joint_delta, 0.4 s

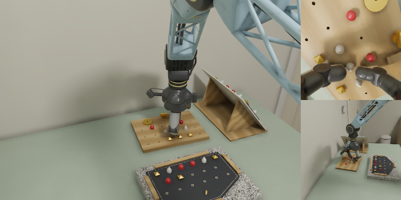R joints 6 64 -22 76 27 42 12, 831 -268 28, 4 -4 -100, 68 -73 5, 13, tips 0 -19 158, 30 124 157, 0 17 160, -30 125 157. Torso joints 595. Camera 204 274 640, 71 -49 -52, -57 -82 0

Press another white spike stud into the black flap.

R501504502500501494499489t500505500i500500500m500493500r500500500
